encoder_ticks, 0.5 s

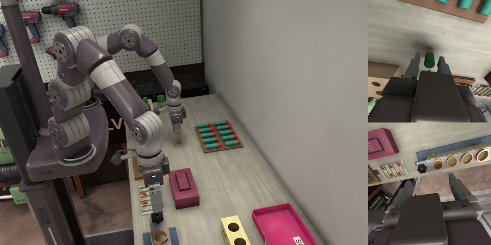R joints 47 23 -5 118 0 44 -47, 305 -451 223, 0 0 -100, 0 -100 0, 94. L joints -13 33 27 93 0 26 14, 446 102 59, 0 0 -100, 2 -100 0, 46. Torso joints 759. Base. Camera 302 -1106 843, 13 85 -52, 98 -18 -6
2583,2309,1991,3391,2049,2548,1512,94,1904,2429,2360,3106,2045,2343,2205,46,759,0,0,2048

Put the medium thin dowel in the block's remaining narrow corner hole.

2583,2310,1991,3391,2048,2548,1512,94,1904,2430,2359,3104,2043,2345,2206,0,759,0,0,2048
